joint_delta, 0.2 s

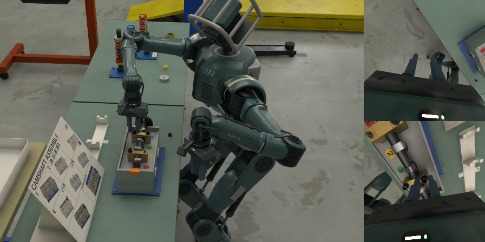R joints 102 10 -100 93 -78 82 -159, 418 26 157, 0 0 -100, 87 -50 0, 21. L joints 103 97 -80 118 100 -111 39, 298 451 242, 0 0 -100, 30 -96 0, 33. Torso joints 326. Base. Camera 727 1570 1229, -26 -79 -55, -95 30 2

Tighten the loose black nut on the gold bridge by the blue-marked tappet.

B500500500
